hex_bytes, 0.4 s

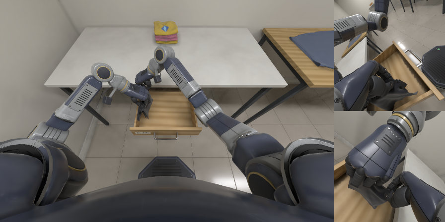R -123 493 416, 0 100 0, -100 0 0, 0, tips 18 42 122, 19 57 126, 4 54 125, -12 47 122, -27 49 109. L -125 492 313, 0 100 0, -100 0 0, 0, tips 16 -43 122, 19 -57 126, 4 -52 125, -12 -48 122, -28 -49 109. Base. Head 0 60. Camera 1345, 0 87 50, 100 0 0

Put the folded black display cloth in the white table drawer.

7F974096F7CE80A7FFFFF80080080080080080080080080080080080080080080080373E9767D0804808FFF800800800800800800800800800800800800800800800800800800800800
